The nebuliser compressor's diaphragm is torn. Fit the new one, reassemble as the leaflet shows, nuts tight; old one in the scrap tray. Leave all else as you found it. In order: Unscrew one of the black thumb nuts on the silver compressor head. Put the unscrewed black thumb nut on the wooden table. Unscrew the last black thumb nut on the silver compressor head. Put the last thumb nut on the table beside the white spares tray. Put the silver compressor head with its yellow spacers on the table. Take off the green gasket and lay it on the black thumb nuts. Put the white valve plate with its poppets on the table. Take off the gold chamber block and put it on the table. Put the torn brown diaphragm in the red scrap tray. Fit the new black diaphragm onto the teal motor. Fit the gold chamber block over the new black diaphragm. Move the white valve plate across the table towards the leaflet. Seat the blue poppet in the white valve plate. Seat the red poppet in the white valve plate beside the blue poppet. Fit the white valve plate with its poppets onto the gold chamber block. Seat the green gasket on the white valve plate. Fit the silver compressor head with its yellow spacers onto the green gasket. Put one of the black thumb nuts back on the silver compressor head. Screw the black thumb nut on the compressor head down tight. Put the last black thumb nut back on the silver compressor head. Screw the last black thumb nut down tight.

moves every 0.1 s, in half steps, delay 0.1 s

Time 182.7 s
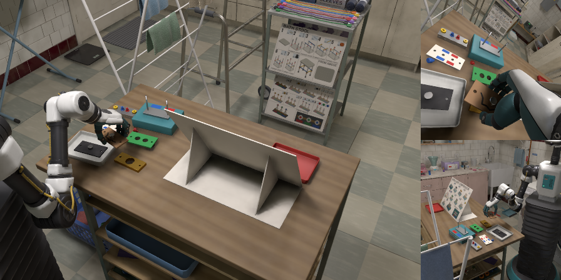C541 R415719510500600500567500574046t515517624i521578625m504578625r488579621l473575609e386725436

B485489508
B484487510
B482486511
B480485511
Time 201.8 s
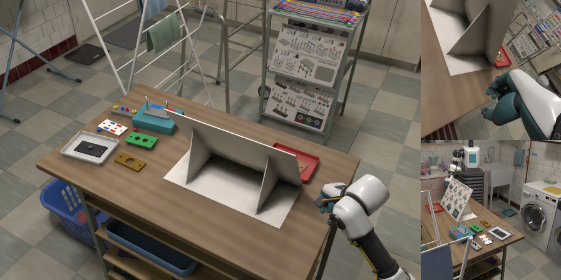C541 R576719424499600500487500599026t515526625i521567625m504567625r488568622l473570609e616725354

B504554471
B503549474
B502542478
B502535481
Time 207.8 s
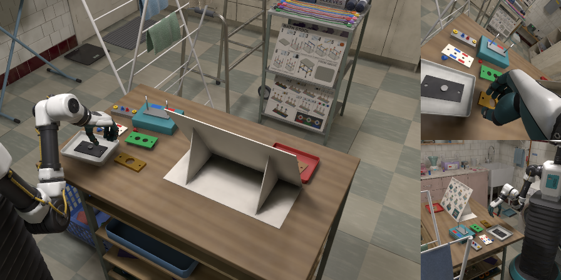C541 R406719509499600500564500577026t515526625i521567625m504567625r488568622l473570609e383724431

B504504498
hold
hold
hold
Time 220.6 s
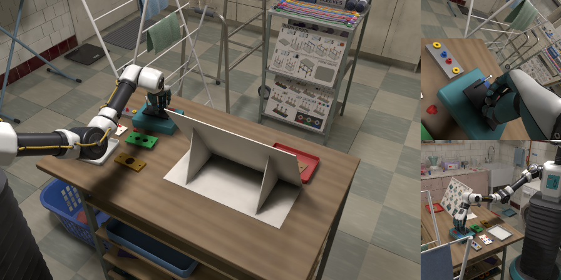C541 R447729564502600502500498600021t515529624i521566625m504565625r488562622l472563609e406692472

hold
Rl500501500
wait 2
R498484496
R498470496
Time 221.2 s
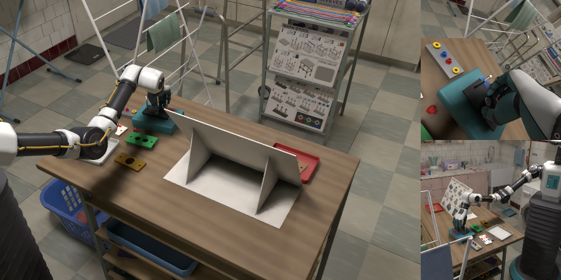C541 R447729564502600502500498600024t515527624i521566625m504566625r488567622l473569609e406692472

R498452498
R496438498
R496430498
R495432492500502500500t500494500i500506500m500506500r500506500l500506500
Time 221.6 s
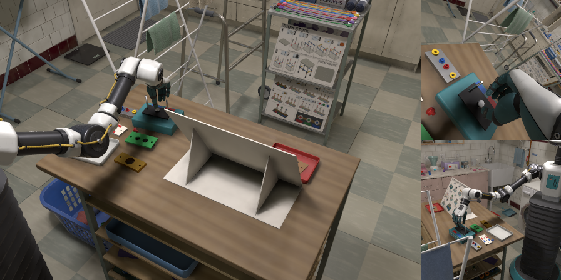C541 R447719564503600502500498600024t515527624i521566625m504566625r488567622l473569609e407691472

R487444463498510502500t500482500i500518500m500518500r500518500l500518500
R476462428496520504500r500514500
R468490402496526504500r500510499
R463514393498528504500
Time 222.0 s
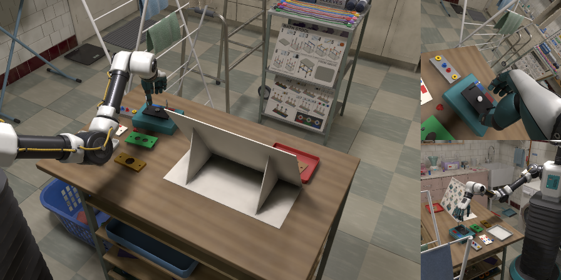C541 R444710555501600501510499600056t515511625i521583625m504583625r488582622l473586609e411693467

R461538391500528502500
R462550395500528502500
R462556397498528502500
R462556399498528502500
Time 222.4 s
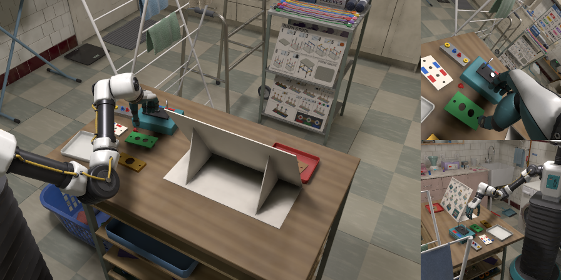C541 R436718533501600501529499596060t515509624i521584625m504584625r488584621l473587609e419702440

R462556399498528500500
R462554401498526500500
R470542420498520500500
R478530444500514502500
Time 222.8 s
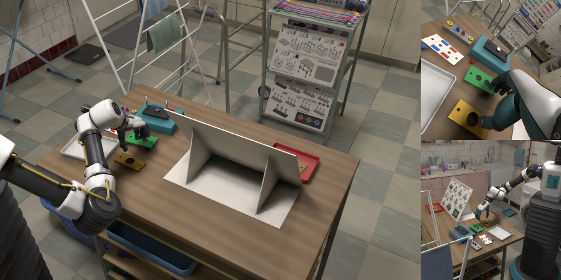C541 R429729513501600500547499588060t515509624i521584625m504584625r488584621l473587609e425699414

R488516471500508502500
R493506491
hold
hold
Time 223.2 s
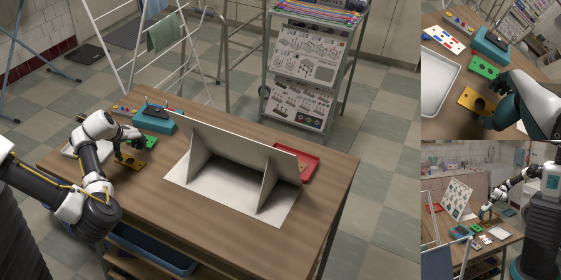C541 R427733507500600501551500586060t515509624i521584625m504584625r488584621l473587609e427694406

hold
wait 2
R500500504
hold
hold
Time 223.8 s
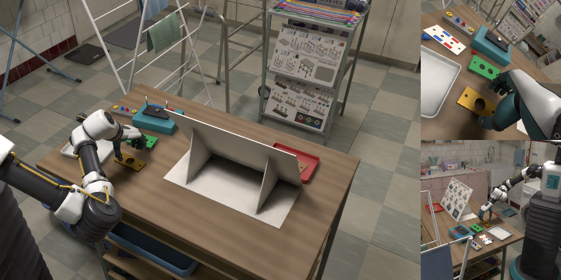C541 R427733507500600500551500586060t515509624i521584625m504584625r488584621l473587609e427695406

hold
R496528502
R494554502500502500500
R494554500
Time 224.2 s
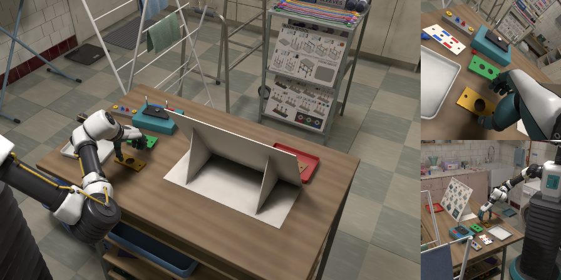C541 R427735508500600500551500586060t515509624i521584625m504584625r488584621l473587609e424698407

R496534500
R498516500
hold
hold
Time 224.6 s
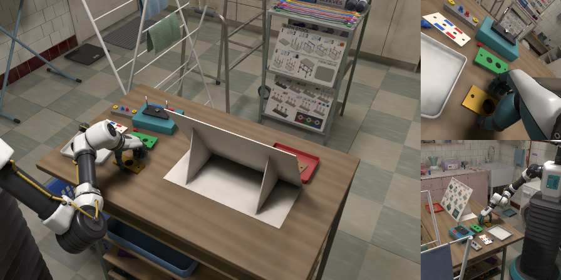C541 R427743508499600500552500586061t515508624i521584625m504584625r488584621l473587609e415707406

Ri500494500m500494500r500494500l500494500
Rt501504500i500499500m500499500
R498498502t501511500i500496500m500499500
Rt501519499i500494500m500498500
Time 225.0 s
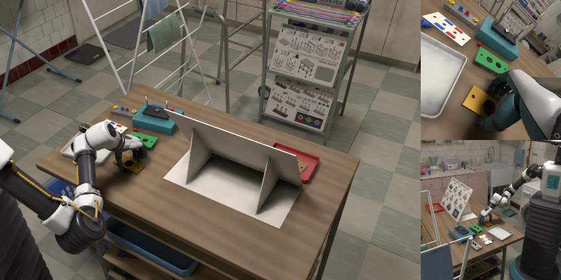C541 R427744508500600500552500586059t515507624i521581625m504581625r488580621l473582609e415707406

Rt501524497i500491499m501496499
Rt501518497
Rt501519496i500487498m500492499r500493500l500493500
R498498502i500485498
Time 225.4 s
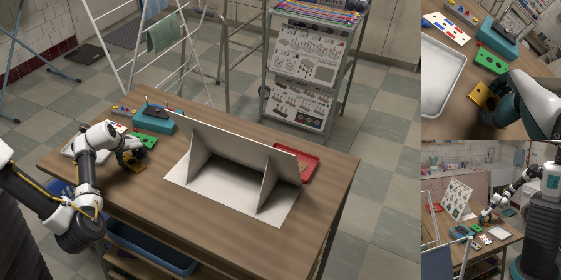C541 R427744508500600500552500586044t515520624i521579625m504579625r488579621l473581609e415707406

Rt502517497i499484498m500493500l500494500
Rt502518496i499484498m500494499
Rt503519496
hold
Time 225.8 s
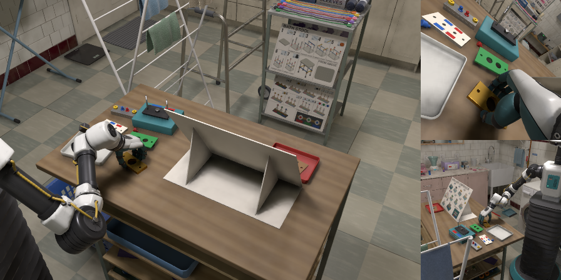C541 R427744508500600501552500586042t514520624i521577625m504575625r488573621l473573609e415707407

hold
R498490500
R498478502
R503462512
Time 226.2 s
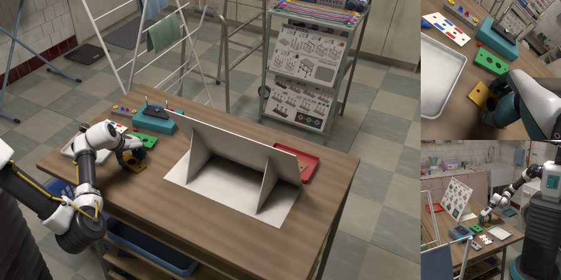C541 R427743508500600500552500586042t515520624i521577626m504575625r488573621l473573609e415707407

R508452525500498500500
R518444553500494500500
R528440576498492498500
R533438592500492498500
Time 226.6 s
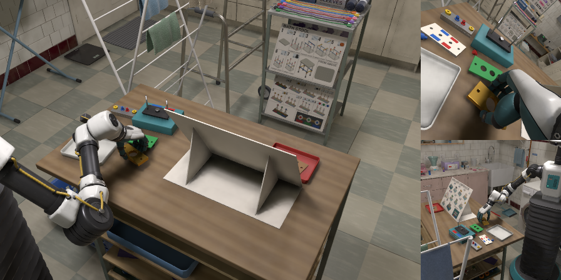C541 R429735513500600500550500586042t515519624i521577626m504575625r488573621l473573609e419704413

R533440594500492500500
R535440594500492500500
R535440592500492498500
R535440590502490498500
